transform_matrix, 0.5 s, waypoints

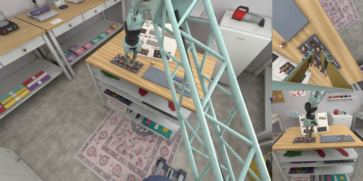R 733 710 68, 17 17 -97, -70 72 0, 27. Camera 44 249 777, 51 31 -80, 51 -86 0
matrix: -0.696 -0.698 0.169 0.733 -0.678 0.716 0.166 0.710 -0.237 0.001 -0.971 0.068; gripper: 0.027

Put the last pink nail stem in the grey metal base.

matrix: -0.880 -0.467 0.086 0.788 -0.465 0.884 0.043 0.662 -0.097 -0.002 -0.995 0.110; gripper: 0.030
